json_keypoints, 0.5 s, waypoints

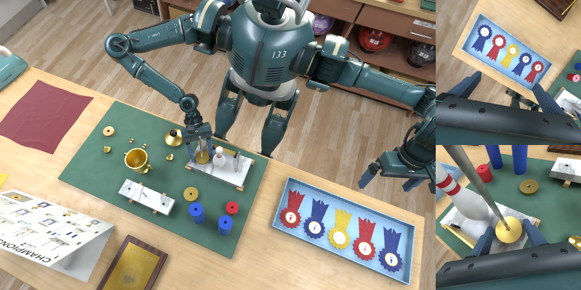R 414 -83 56, 55 47 -69, 64 -76 -1, 63. L 382 462 295, 20 7 -98, 34 -94 1, 110. Base. Camera 771 136 984, -41 -18 -90, -41 91 1
{"right": {"points": [348.6, -138.8, 139.0, 387.7, -51.2, 55.9, 441.0, -114.5, 55.5]}, "left": {"points": [358.1, 454.6, 412.2, 404.2, 401.3, 295.3, 360.0, 523.6, 294.5]}, "base": [0.0, 0.0, 0.000]}

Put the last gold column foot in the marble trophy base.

{"right": {"points": [330.8, -176.4, 181.5, 369.4, -88.7, 98.2, 422.8, -152.0, 97.5]}, "left": {"points": [358.2, 454.5, 412.0, 404.2, 401.2, 295.1, 360.1, 523.5, 294.3]}, "base": [0.1, 0.0, 0.000]}
